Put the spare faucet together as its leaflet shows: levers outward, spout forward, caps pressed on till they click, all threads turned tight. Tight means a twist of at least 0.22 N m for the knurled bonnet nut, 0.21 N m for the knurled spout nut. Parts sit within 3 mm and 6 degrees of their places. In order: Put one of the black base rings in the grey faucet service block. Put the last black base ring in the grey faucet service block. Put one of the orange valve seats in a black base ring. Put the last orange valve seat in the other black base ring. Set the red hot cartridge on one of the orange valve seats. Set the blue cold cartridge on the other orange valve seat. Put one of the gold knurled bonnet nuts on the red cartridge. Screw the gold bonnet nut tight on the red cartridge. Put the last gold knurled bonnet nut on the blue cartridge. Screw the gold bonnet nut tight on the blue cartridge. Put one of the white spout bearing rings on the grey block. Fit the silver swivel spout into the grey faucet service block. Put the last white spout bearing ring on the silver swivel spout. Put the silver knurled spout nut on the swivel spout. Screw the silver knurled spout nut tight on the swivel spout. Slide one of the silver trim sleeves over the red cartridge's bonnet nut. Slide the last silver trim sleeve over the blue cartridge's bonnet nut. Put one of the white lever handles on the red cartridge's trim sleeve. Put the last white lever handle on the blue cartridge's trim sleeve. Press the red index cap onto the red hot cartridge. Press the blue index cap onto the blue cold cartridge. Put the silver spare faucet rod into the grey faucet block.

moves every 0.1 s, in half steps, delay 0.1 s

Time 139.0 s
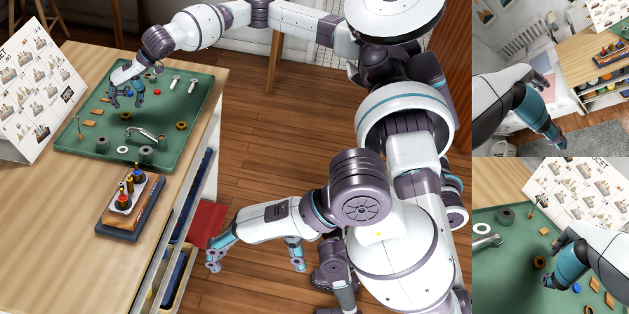C543 R422760583500600501401500486029t521524653i522592654m508554593e532707665 L520677369500600501600500495119t521514652i530370654m506370654e613712363

R497504490
R499508490
R497506490
R497506492
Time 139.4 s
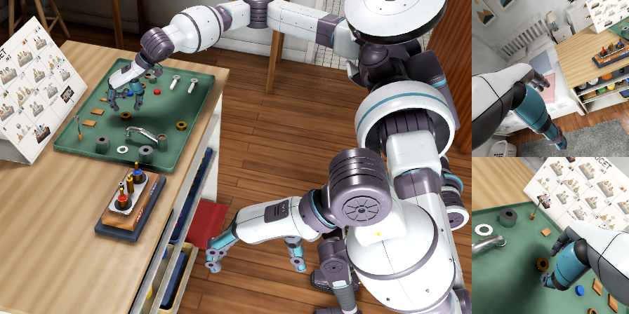C543 R421761580499600501401500486029t521524653i522592654m508554593e531708663 L520677369500600501600500495119t521514652i530370654m506370654e613712363

R497506492
R499506492
R500510494
R500510498
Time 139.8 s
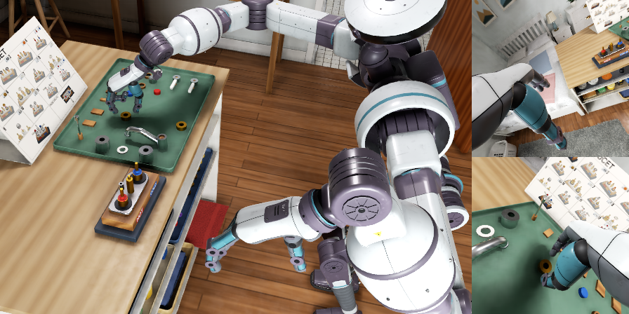C543 R421763579499600501401499486029t521524653i522592654m508554593e530709662 L520677369500600501600500495119t521514652i530370654m506370654e613712363

R500512500
R500512500
R500512498
R500510498
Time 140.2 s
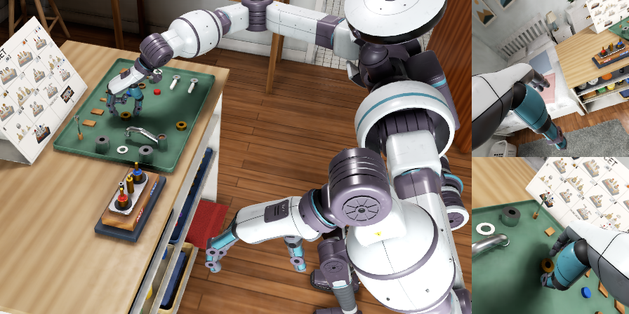C543 R421765579499600501401499486029t521524653i522592654m508554593e530710662 L520677369500600501600500495119t521514652i530370654m506370654e613712363

R500508500
R500506502
R500504500
R500502500
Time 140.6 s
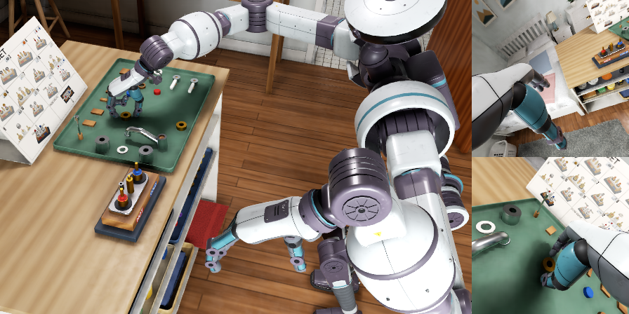C543 R421767579499600501401500486029t521524653i522592654m508554593e531711662 L520677369500600501600500495119t521514652i530370654m506370654e613712363

R500502500
R500502500
R500504500
hold
R500500500t501501500
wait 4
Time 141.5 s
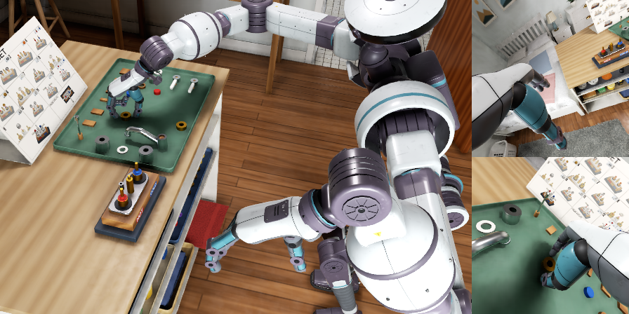C543 R421767579499600501401500486028t521524653i522592654m508554593e531711662 L520677369500600501600500495119t521514652i530370654m506370654e613712363

hold
Rt500502500i500499500
R498500500498500500500t500505500i500496500
hold
Rt500505500i500496500
Rt500504500i501496500
